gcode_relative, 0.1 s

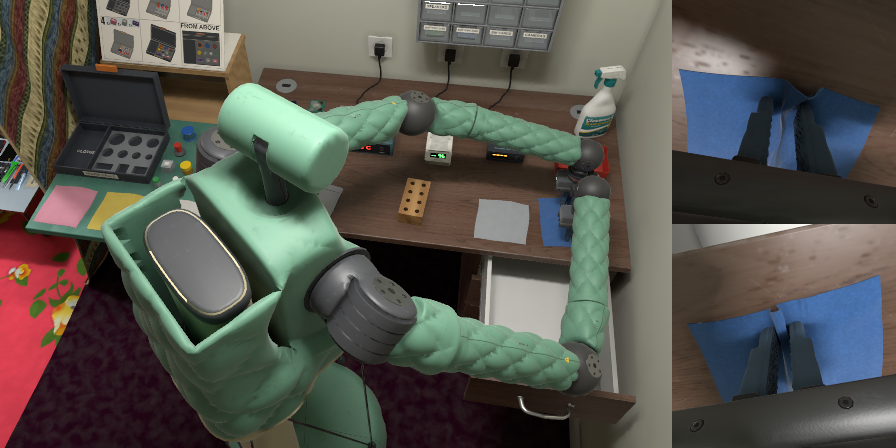R 860 -215 175, 0 0 -100, -69 72 0, 12. L 952 -125 175, 0 0 -100, 69 -72 0, 20. Base. Camera -247 -638 1673, 33 49 -81, 79 -62 -5

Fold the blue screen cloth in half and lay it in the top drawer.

T1 G91 G1 X0.5 Y0.5 Z-0.9 A0.0 B0.0 C0.0 S11.7
T2 G91 G1 X0.0 Y0.0 Z0.0 A0.0 B0.0 C0.0 S12.8
